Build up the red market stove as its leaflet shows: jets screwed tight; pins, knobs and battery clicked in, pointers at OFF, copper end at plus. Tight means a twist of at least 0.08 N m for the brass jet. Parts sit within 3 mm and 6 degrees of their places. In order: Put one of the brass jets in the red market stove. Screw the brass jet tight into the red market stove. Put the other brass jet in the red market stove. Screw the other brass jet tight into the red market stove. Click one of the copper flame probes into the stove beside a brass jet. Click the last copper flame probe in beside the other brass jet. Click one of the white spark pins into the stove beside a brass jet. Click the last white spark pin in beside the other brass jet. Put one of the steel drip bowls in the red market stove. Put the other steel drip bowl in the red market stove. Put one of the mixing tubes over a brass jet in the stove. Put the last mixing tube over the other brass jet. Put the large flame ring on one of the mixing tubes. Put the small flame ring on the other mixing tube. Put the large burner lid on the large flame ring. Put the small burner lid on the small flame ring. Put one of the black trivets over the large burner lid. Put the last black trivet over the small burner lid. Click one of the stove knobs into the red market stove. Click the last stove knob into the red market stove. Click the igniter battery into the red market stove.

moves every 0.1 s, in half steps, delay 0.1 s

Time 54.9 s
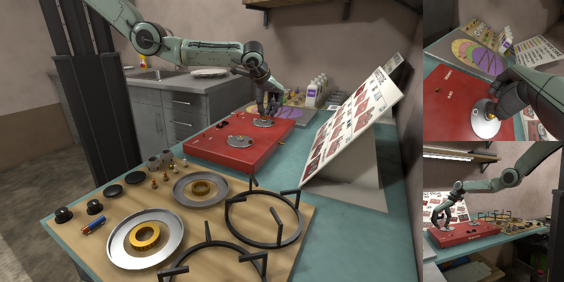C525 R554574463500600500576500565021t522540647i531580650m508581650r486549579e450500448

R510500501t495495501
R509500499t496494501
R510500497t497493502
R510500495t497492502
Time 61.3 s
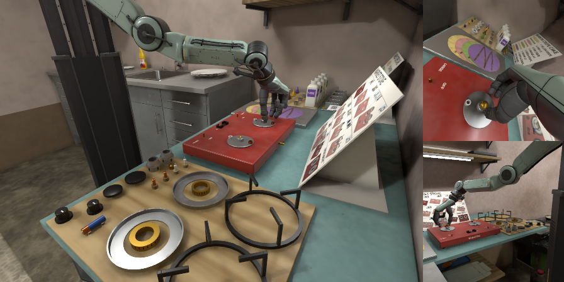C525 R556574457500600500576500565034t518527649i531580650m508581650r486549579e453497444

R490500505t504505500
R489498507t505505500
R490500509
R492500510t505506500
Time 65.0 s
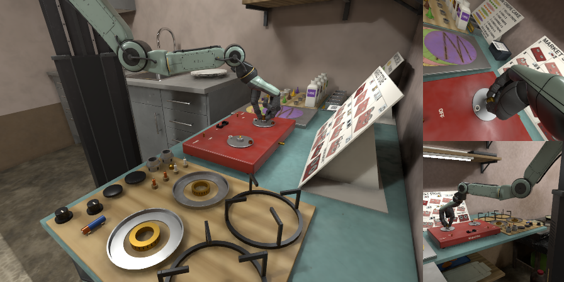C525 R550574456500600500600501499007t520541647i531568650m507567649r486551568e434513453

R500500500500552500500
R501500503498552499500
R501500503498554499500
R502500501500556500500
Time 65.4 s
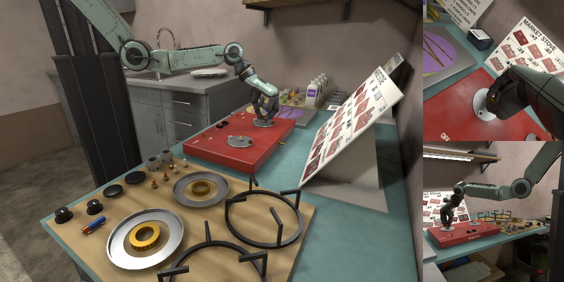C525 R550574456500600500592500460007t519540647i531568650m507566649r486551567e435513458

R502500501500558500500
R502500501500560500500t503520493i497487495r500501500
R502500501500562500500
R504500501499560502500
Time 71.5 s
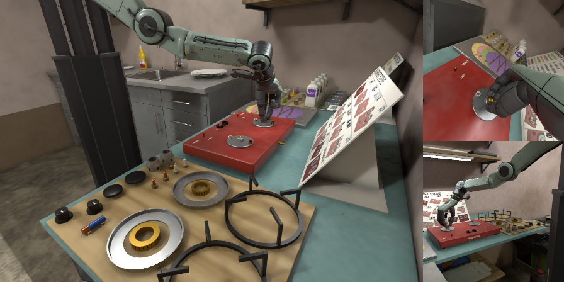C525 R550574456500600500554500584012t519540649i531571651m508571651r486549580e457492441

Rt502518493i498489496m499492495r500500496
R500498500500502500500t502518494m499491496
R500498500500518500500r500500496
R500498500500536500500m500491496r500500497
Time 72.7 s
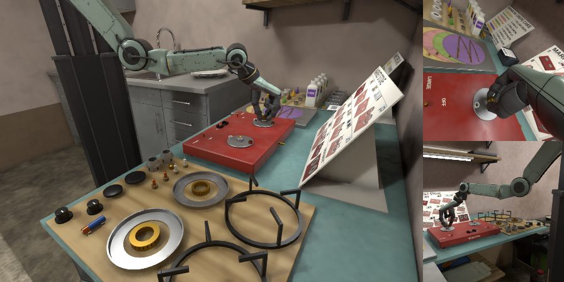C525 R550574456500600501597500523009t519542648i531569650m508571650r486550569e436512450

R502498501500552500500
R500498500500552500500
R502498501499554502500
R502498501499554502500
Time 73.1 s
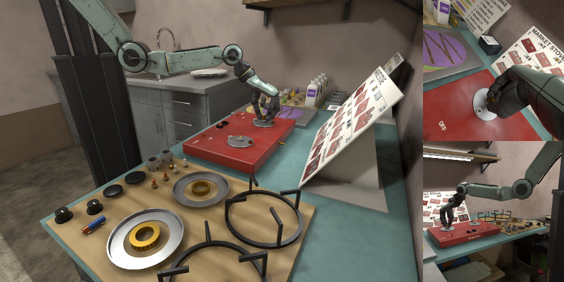C525 R550574456500600501597500478009t518542648i531568650m507570650r486551568e433514455

R502500501499556502500
R502500501499558502500t506525491i498490496
R502498501499560502500
R502498501499562502500
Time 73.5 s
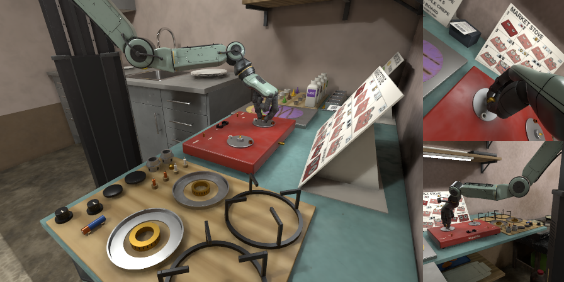C525 R550574456500600501579500439009t518541648i531568650m507570650r486551568e437511460

R502498501499564502500
R502498501499562502500
R503498499499554502500
R503498499499544502500
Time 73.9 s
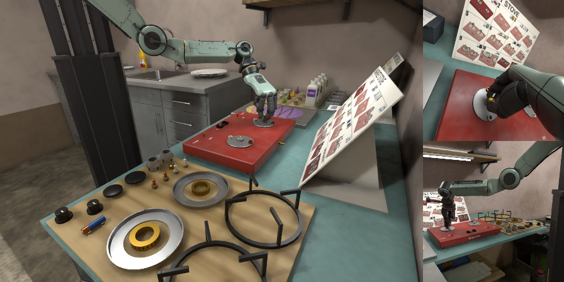C525 R550574456501600500543500410009t518541648i531568649m507571650r486551568e448502466

R503498499499528502500
R501498498501512503500
hold
Rt508525491m500486493
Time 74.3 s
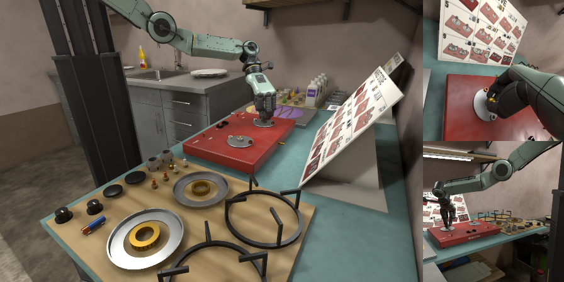C525 R551574456500600499527499404009t517541648i531567649m507571650r486551568e457492469

Rt508523492i498492497m500487494
Rt503510497i499496498m500494497
Rt499500500i500499500m499500500
Rt499500500i500501500m499501500
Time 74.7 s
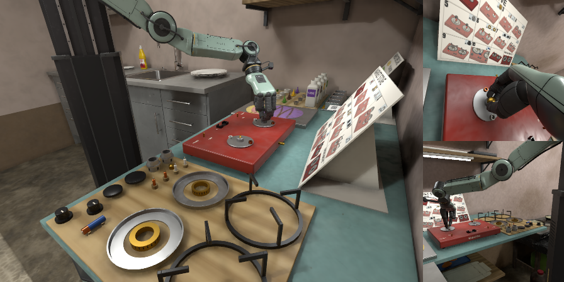C525 R551574456500600499527499404010t518540648i531568649m508571650r486551568e457492469

Rt499500500
Rt501500500i500501500m500502500
R498502499500500500500t501499499i500502500m500503500
Rt501495499i500507500m500506500r500499502
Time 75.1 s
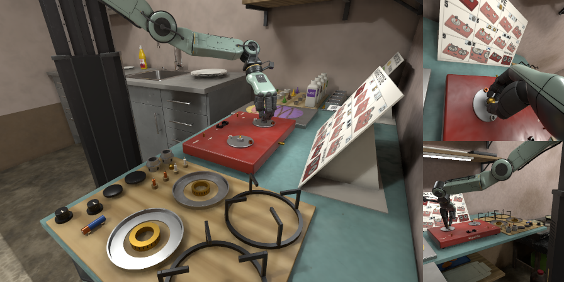C525 R551574456500600500527500404014t516538649i531569650m507573650r486551568e457492469

Rt502493499i500510500m500507500r500498506
Rt502494500r500499506
Rt502498501m501502500r500499507
Rr500499506
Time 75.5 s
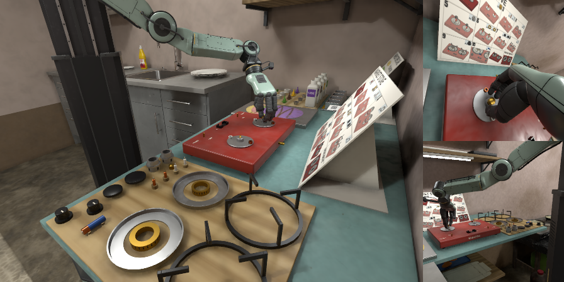C525 R551574456500600500527500404027t518532648i531578649m507579650r486550573e457492469

Rr500499505
R500500500500488500500
R500498500500472500500
R496500499500458500500r500500501
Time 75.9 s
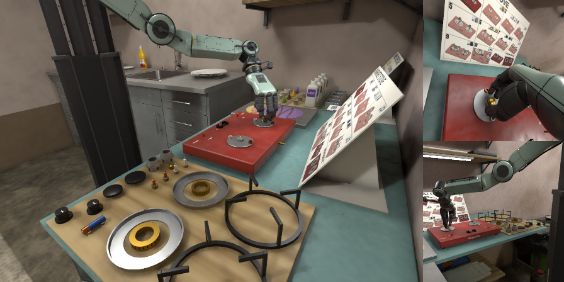C525 R551574456500600500534500406028t519532649i531579650m508579650r486549579e456493469

R498500499500446500500
R498500499500440500500
R498500499501438498500
R498502499503438499500
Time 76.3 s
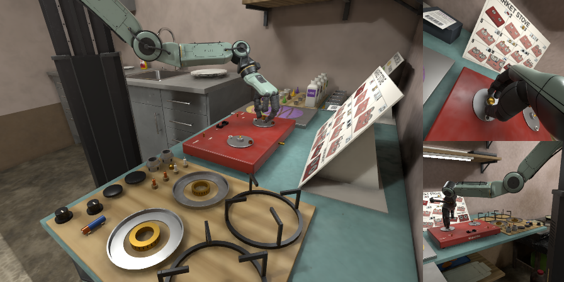C525 R551574456499600499569500427028t519532649i531579650m508579650r486549580e444506464

R498502499503440499500
R501500498501442498500
R501500498501444498500
R500500500502446501500
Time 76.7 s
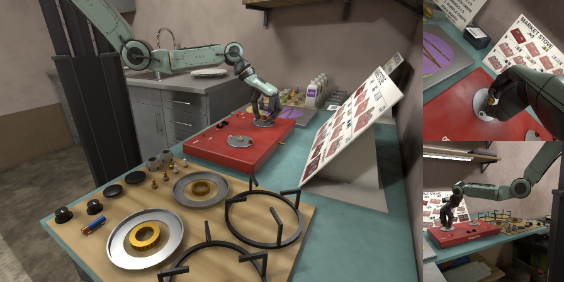C525 R550574456500600499594500465028t519532649i531579650m508579650r486549580e435513458

R500500500502448501500
R498500499502448501500
R498500499502448501500
R501500498503448499500
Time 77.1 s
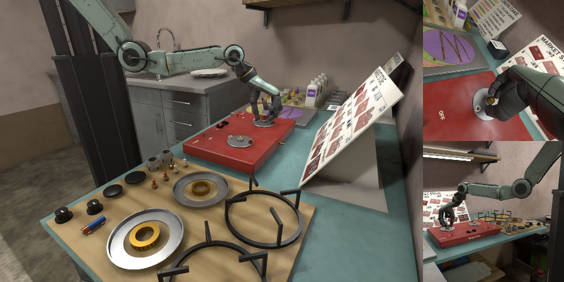C525 R550574456500600499600500505028t519532649i531579650m508579650r486549580e434514453

R501500498503448499500
R501500498502446501500
R500500500501444503500
R501500498502442501500
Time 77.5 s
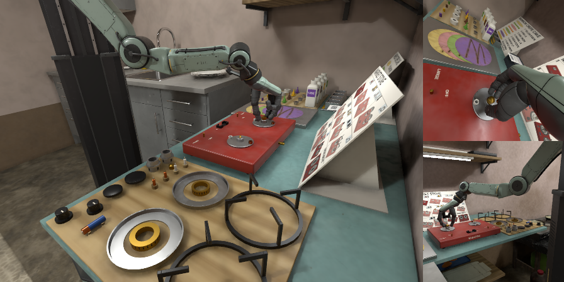C525 R550574456500600499590500544028t519532649i531579650m508579650r486549580e439510448

R500500500502442501500
R500498500502444501500
R500498500501452503500
R500498500501464503500
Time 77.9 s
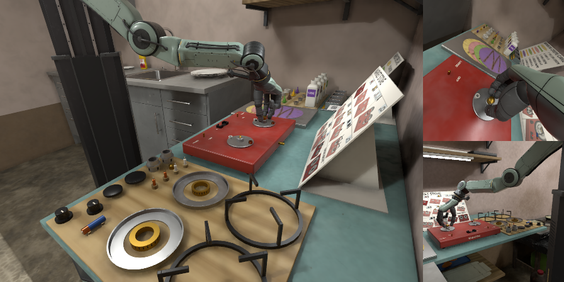C525 R550574456501600499563500578028t519532649i531579650m508579650r486549580e450500443

R500498500502482501500
hold
hold
hold
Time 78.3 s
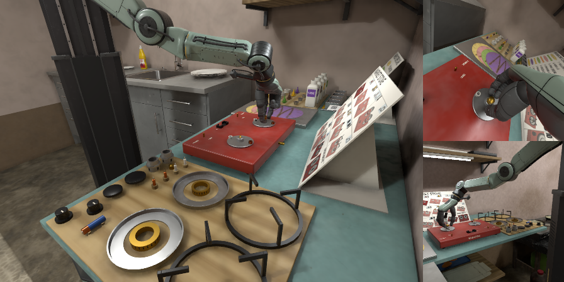C525 R550574456500600500553500585028t519532649i531579650m508579650r486549580e457493441

hold
Rt500502500m500498500
Rt500505500i500497501m500495500
Rt500506500i500496501m500494500
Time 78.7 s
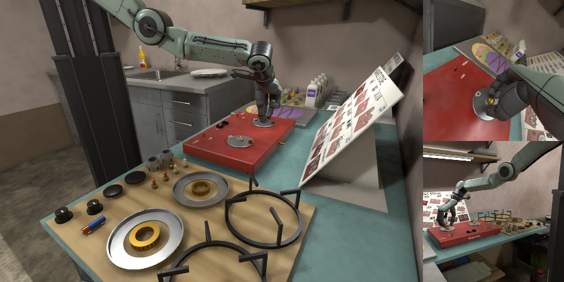C525 R550574456500600500554500584026t519533649i531579650m508579650r486549580e457492441

Rt500505500i500495500m500494500
Rt500505500i499494500m500494500
Rt500505500i500493500m500494500
Rt500505500m500494500
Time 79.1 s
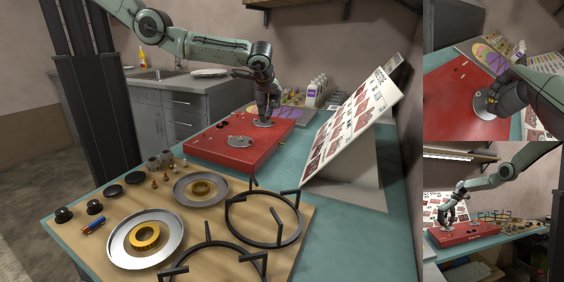C525 R550574456500600500554500584014t519539649i531573650m508572651r486549580e457492441

Rt500500499i500495500m500499499
Rt501509497i499496498m499494497r500500499
Rt502519493i498492496m499490494r500500496
R498500499t503524492i498490495m499487494
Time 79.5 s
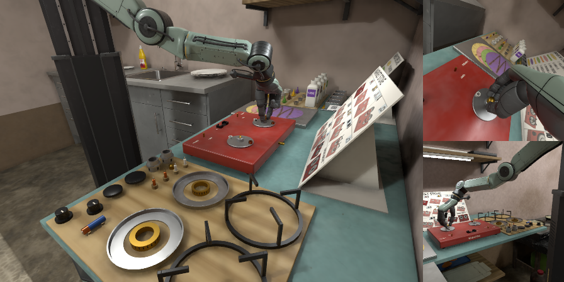C525 R550574456500600500554500584011t519540649i531570650m508571651r486549579e457492441

R498500499500514500500t502519494i498492497m500489495r500500496
R498498499499532502500r500500497
R498498499499546502500t502519494r500500497
R500500500500556500500t503521493i498490497m499486494r500501497
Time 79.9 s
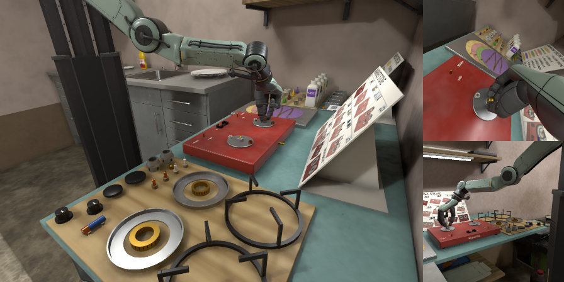C525 R550574456500600500566500575010t519541648i531569650m509572651r486549574e452498442

R500500500498560499500t504524491i498490496m498484492r500501497
R500500500498558499500t504525491i498489496r500501497
R500500500498556499500t505525491m498483491r500501497
R502498501500556500500i498490496m499484492r500501497
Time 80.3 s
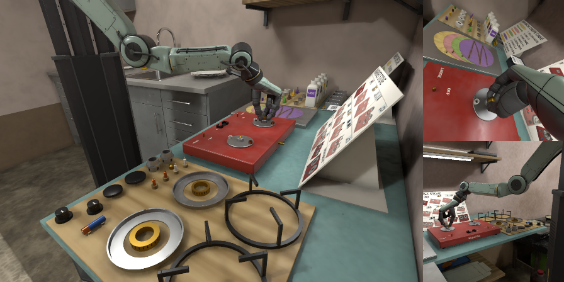C525 R550574456500600500592500539009t518542648i531569650m508571651r486550570e440509447

R502498501500554500500t504519493i498493497m500486493
R502498501498552499500t504520493i498492497m500488494r500501498
R502500501498552499500t504522492i498491497m500486493r500501499
R500500500499552502500t504521493i498492497m499487494
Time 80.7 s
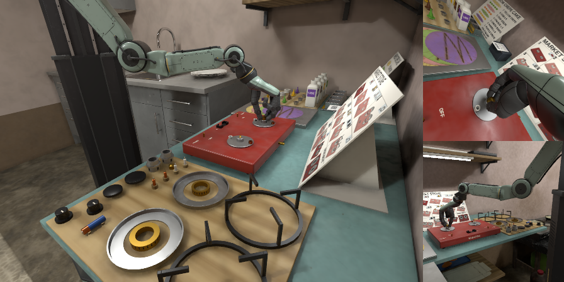C525 R550574456501600500600499500009t519541648i531569649m508571651r486551568e434514452

R500500500499554502500t504523492i498491497m499486493
R502500501499554502500t504525490i497490496m499485492
R502500501500556500500m499485493
R500500500500558500500
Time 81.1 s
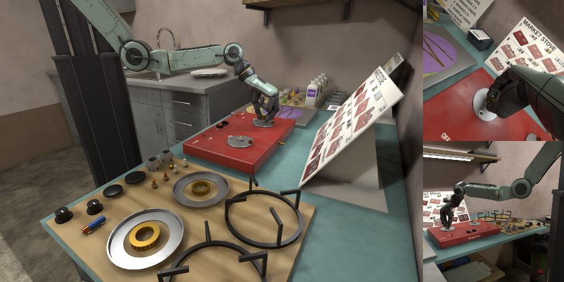C525 R550574456500600500592500460009t519541648i531568649m508571651r486552567e434513457

R500500500499560502500t505526491
R502498501499562502500
R502498501499562502500
R501500498499562502500
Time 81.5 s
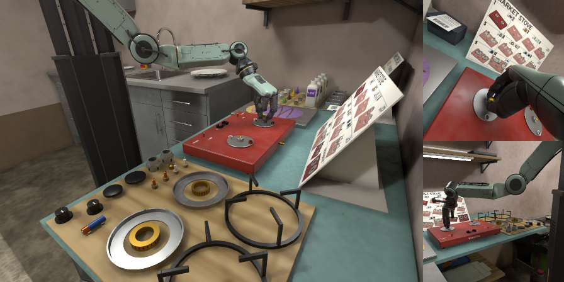C525 R550574456501600500564499424009t518541648i530568649m507570651r486552567e441508463

R503500499499556502500
R502500501501548503500
R500500500501532503500
R500500500501514503500
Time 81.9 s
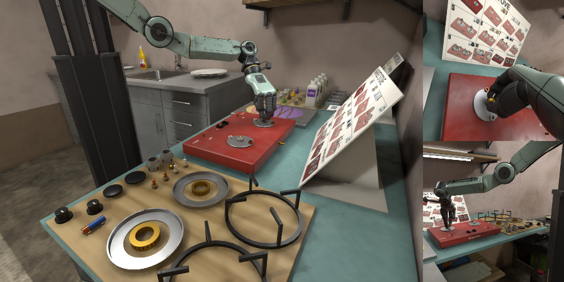C525 R551574456501600500531499405009t518541649i530568649m507571651r486552567e454495468

hold
hold
R499500497t504518494i499494498m500489494
Rt501505499i500498500m500497499
Rt500499500i500501500m500501500
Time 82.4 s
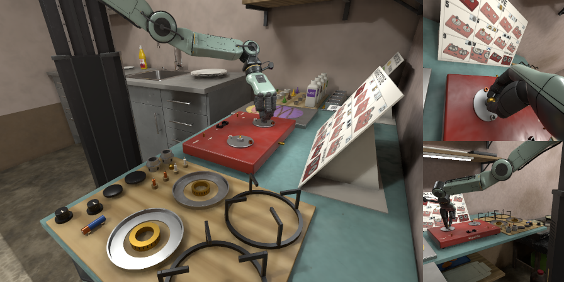C525 R551574456500600500528500404009t518541649i530568649m507571651r486552567e457492469

hold
Rt500499500m500502500
Ri500501500
Rt500498500i500504500m500504500
Rt501494499i500509500m500507499r500498504
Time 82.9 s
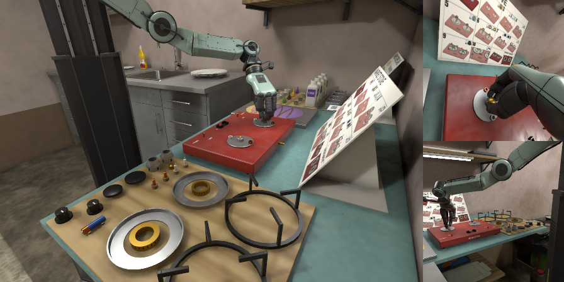C525 R551574456500600500528500404014t517538649i530570649m507573651r486552567e457492469

Rt502492499i500510500m500507499r500497507
Rt502495500i500506501r501497508
Rt501499501m501502500r500499507
Rr500500505
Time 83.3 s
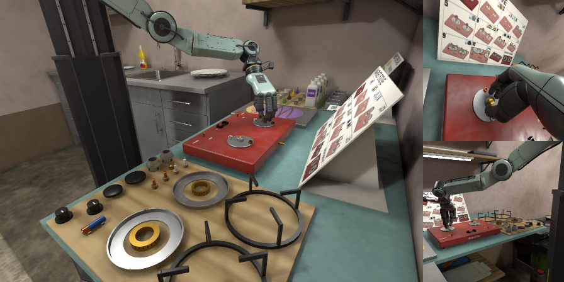C525 R551574456500600500528500404029t519531648i530580650m507580650r487548575e457492469

R499498502500496500500t500501500r500500504
R499498502500482500500
R498500499500468500500
R497500497500454500500
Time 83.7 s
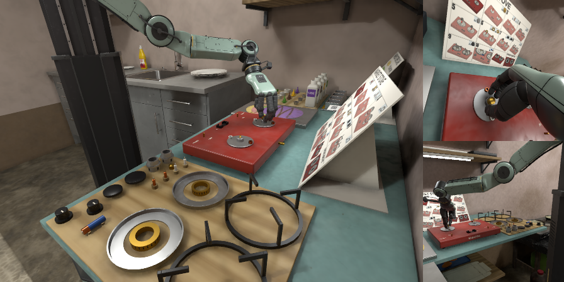C525 R551574457499600500536500407028t519532649i530579650m508580650r487548579e455495468

R498500499501444498500
R498502499501440498500
R500500500501442498500
R500500500501444498500
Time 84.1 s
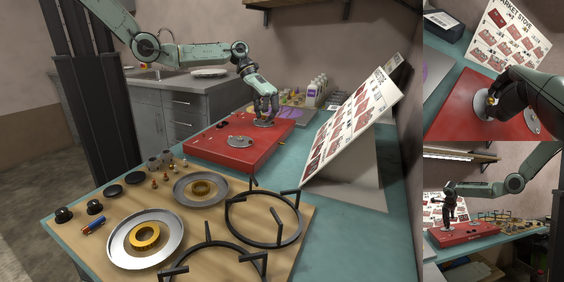C525 R550574456500600500571500430028t519532649i530579650m508580650r487548580e442507464

R500500500500444500500
R498502499502446501500
R499500497503450499500
R499500497503452499500
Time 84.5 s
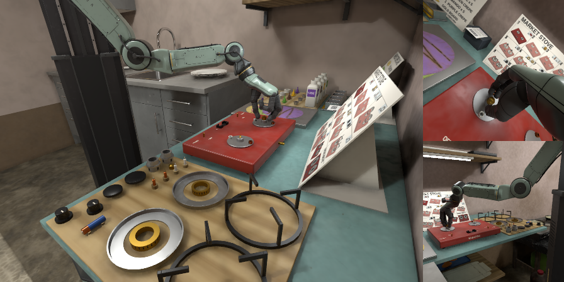C525 R550574456499600499594500465028t519532649i530579650m508580650r487548580e435513458

R501500498502452501500
R500502500502452501500
R500500500503454499500
R499500497501458498500
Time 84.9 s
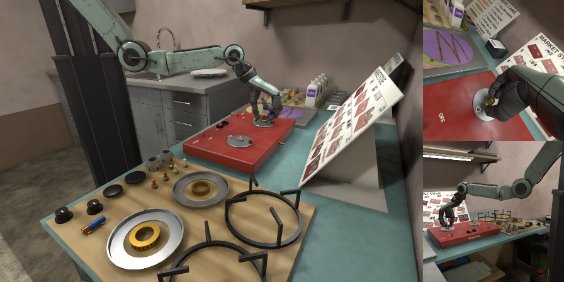C525 R550574456500600500600500501028t519532649i530579650m508580650r487548580e434514454

R499500497500466500500
R500500500502482501500
hold
hold
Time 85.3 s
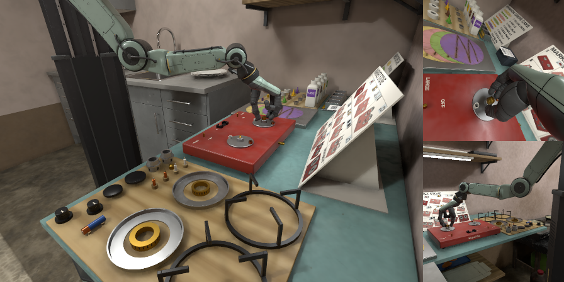C525 R550574456500600500598500521028t519532649i530579650m508580650r487548580e436512451

hold
R498500499
Rt500502500i501497500m500497500
Rt500505500i501494500m500494500
Ri500494500
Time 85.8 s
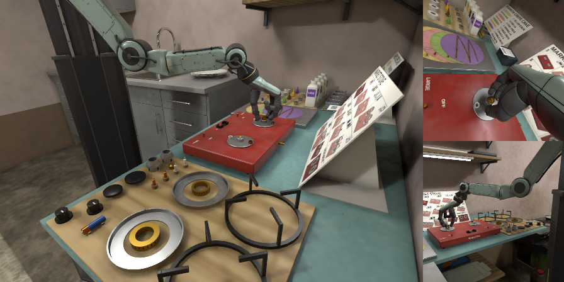C525 R550574456500600500598500520026t519533649i531578650m508579650r487548580e436512450

Rt500505500i500493500m500494500
Rt500504500i500494500m500494500
Rt500504500i500493500m500494500
Rt500504500i500498499m500494499
